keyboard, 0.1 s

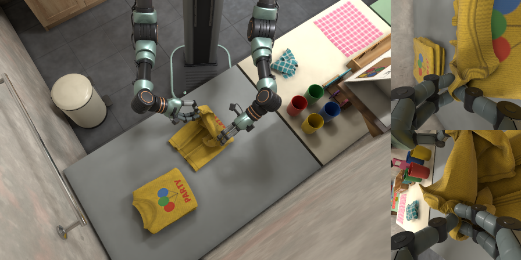R 14 1081 452, 83 55 5, -48 76 -44, 0, tips 0 -6 142, 12 6 144, -12 8 145. L 115 1081 337, -66 60 -45, 48 80 37, 0, tips 0 5 142, 12 -9 145, -12 -9 145. Base. Camera 1197, 1 94 33, 100 -1 0

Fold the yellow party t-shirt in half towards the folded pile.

R> d6 f1 w4 L> d5 w4 B 4 -6 0.0
